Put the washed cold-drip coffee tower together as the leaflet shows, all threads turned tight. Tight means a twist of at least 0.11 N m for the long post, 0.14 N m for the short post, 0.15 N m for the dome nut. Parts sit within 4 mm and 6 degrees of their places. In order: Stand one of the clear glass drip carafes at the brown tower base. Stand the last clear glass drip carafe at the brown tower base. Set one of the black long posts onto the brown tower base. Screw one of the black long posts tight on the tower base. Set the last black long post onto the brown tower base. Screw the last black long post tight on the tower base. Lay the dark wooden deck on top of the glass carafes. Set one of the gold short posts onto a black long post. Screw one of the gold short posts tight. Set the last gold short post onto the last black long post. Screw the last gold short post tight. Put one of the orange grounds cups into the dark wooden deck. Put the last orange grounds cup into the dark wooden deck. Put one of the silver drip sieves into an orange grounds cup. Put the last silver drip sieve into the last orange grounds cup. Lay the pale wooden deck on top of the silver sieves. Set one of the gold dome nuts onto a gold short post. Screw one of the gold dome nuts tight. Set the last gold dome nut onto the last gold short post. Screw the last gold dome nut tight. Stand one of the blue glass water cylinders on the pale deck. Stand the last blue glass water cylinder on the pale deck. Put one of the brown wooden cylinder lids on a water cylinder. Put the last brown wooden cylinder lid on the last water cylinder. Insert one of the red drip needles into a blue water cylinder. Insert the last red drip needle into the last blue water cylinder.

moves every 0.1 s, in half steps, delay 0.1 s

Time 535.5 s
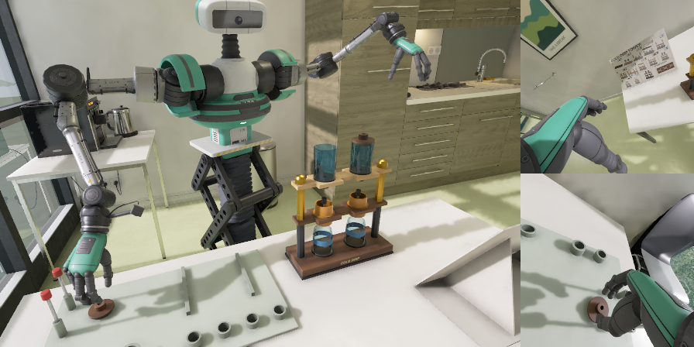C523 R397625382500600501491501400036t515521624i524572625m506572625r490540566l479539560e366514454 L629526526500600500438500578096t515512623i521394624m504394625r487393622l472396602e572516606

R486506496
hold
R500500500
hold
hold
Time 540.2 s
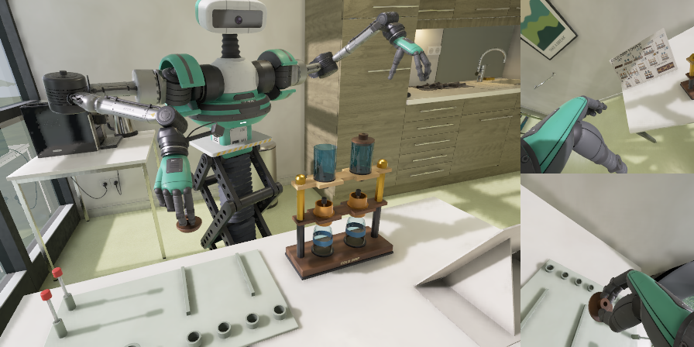C523 R457580392499600500518500402015t514531624i524562625m506561625r490543556l478542551e371516446 L629526526500600500438500578096t515512623i521394624m504394625r487393622l472396602e572516606

R589450528500486500500
R589448528500488500500
R588450529500488500500
R587450531500488500500e573516448
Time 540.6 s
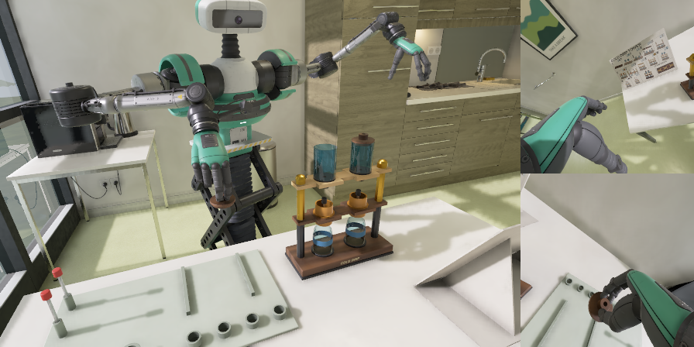C523 R477569397500600500528500404015t514531624i524562625m506561625r490543556l478542551e382523434 L629526526500600500438500578096t515512623i521394624m504394625r487393622l472396602e572516606

R586448533500486500500
R585448535500486500500
R584450538501486498500
R584450538501488498500
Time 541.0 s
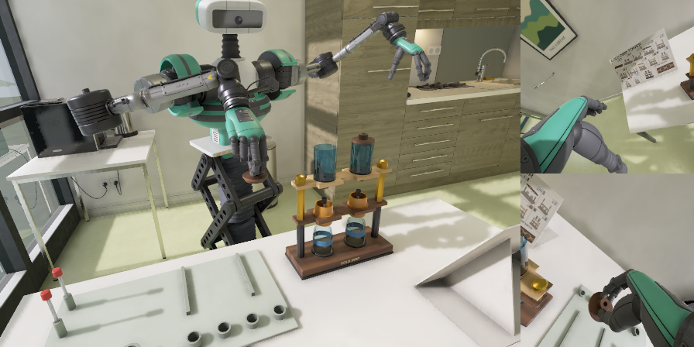C523 R496558405499600500537501407015t514531624i524562625m506561625r490543556l478542551e400527423 L629526526500600500438500578096t515512623i521394624m504394625r487393622l472396602e572516606

R583448540500488500500
R585448541500486500500
R585450541498486499500e594480488
R581452539498488499500e590474495
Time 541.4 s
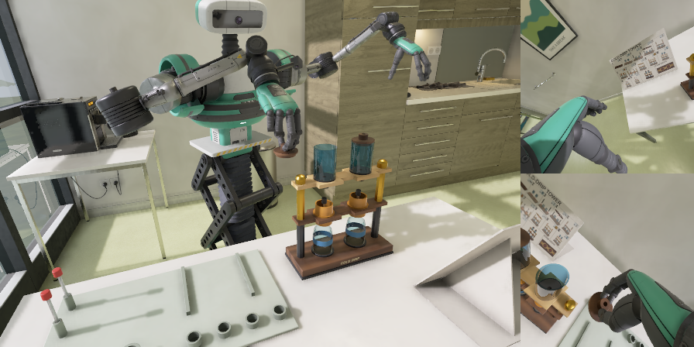C523 R514547413499600501546501411015t514531624i524562625m506561625r490543556l478542551e421526417 L629526526500600500438500578096t515512623i521394624m504394625r487393622l472396602e572516606

R579454539501488498500e590476502
R573468538501490498500e581484506
R566484535501492498500e568490509
R550506525501494498500e542496508
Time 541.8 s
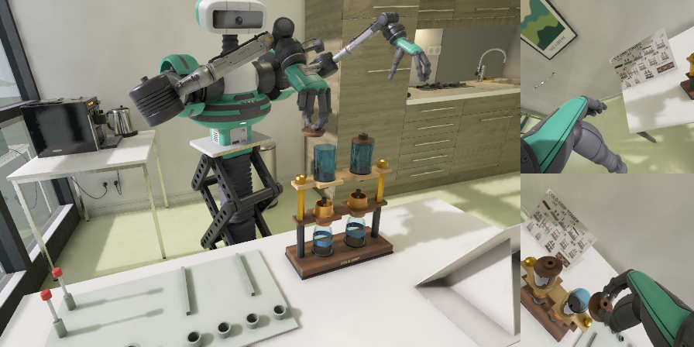C523 R531539422499600500553501415015t514531624i524562625m506561625r490543556l478542551e440521417 L629526526500600500438500578096t515512623i521394624m504394625r487393622l472396602e572516606

R531528514
R513532506498500499500
R504528502
R499516502
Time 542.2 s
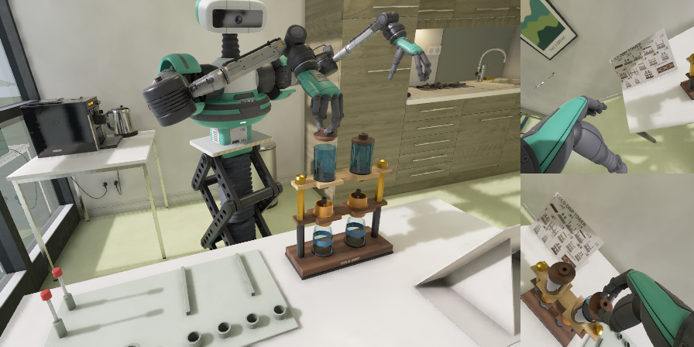C523 R537544425500600500555500416015t514531624i524562625m506561625r490543556l478542551e447522418 L629526526500600500438500578096t515512623i521394624m504394625r487393622l472396602e572516606

R499506502
R500500500
hold
hold
R500502500t502512497i498492498
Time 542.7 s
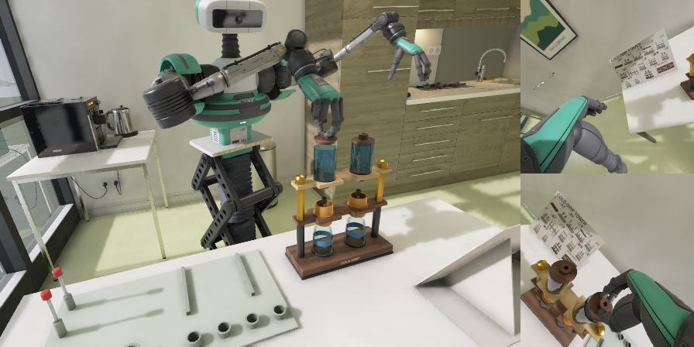C523 R537545425500600500555500416015t514531624i524562625m506561625r490543556l478542551e446523418 L629526526500600500438500578096t515512623i521394624m504394625r487393622l472396602e572516606

R503506499
R503510499
R500512500t501508498i499494498m501496499
R499512502t500508498
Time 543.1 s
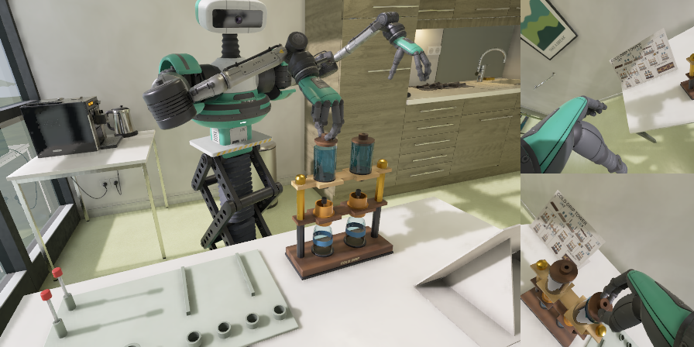C523 R538547425500600500555500416015t515531624i523562626m506561625r490543556l478542551e446524418 L629526526500600500438500578096t515512623i521394624m504394625r487393622l472396602e572516606

R499510502
R500510500
R498510499
R498510499
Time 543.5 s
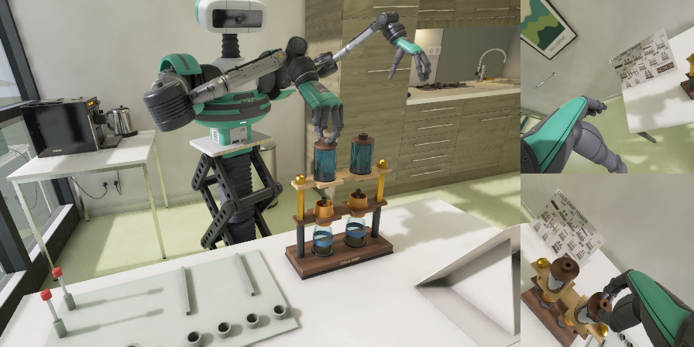C523 R538549425500600500555500416016t514530624i523561625m507561625r490543556l478542551e446525418 L629526526500600500438500578096t515512623i521394624m504394625r487393622l472396602e572516606

R500506500
hold
Rt501511497
Rt501512496i499494498m500495498
Rt501511497m500496498
Rt500504499i500498499m500498499
Rt500499500i500501500m500501500
Rt500499500i500501500
Rt500498500i499502500m500502500
Rt500498500i500502500m500503500
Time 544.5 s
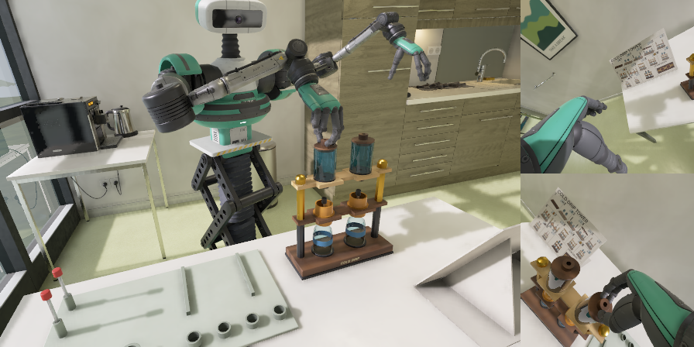C523 R538550425500600500555500416019t514529624i524563625m507562625r490543556l478542551e446525418 L629526526500600500438500578096t515512623i521394624m504394625r487393622l472396602e572516606

Rt500495500i500505500m500505500
Rt501493500i500508500m500509500r500499502l501498503
Rt501495500r500498506l501498506
Ri500504500r500498504l500499504
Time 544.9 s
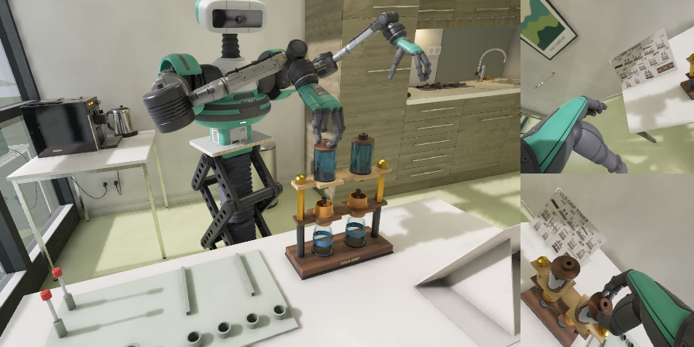C523 R538551425500600500555500416031t514523624i523569625m507569625r490542557l479540553e446526418 L629526526500600500438500578096t515512623i521394624m504394625r487393622l472396602e572516606

Rr500497504l500499502
Rr500498503l500500502
R500498500r500499503
R498484499r500500502l500500502
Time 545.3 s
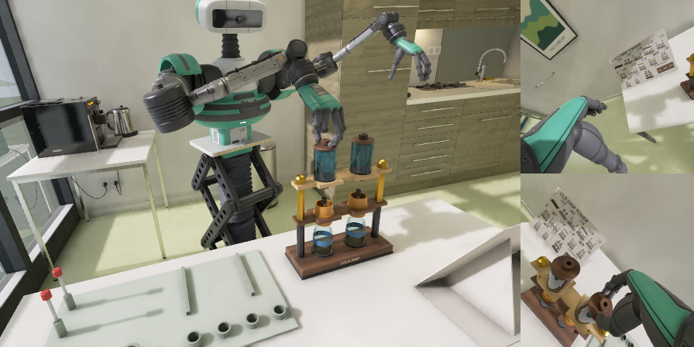C523 R538551425500600500555500416035t515521624i523572625m507572625r490539563l479539557e446526418 L629526526500600500438500578096t515512623i521394624m504394625r487393622l472396602e572516606

R493468497r500500502l500500502
R476462491
R453466483r500501501
R430486475500502500500r500501501
